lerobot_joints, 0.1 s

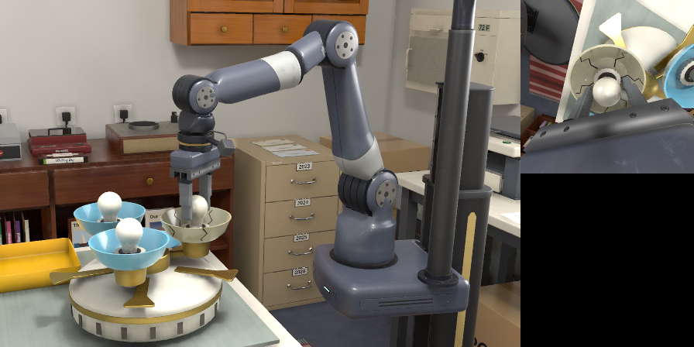R joints -24 27 73 0 80 61, 485 191 213, 0 0 -100, 60 80 0, 57. Torso joints 412. Base. Camera 609 1423 606, -19 -95 -25, -98 19 2
{"j1.pos": -24.1, "j2.pos": 27.3, "j3.pos": 72.8, "j4.pos": -0.1, "j5.pos": 80.1, "j6.pos": 61.0, "grip.pos": 52, "t1.pos": 412.1, "forward.pos": 0.0, "left.pos": 0.0, "turn_left.pos": 0.0}

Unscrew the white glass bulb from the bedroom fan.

{"j1.pos": -24.0, "j2.pos": 27.4, "j3.pos": 72.6, "j4.pos": 0.0, "j5.pos": 80.3, "j6.pos": 88.8, "grip.pos": 52, "t1.pos": 412.1, "forward.pos": 0.0, "left.pos": 0.0, "turn_left.pos": 0.0}
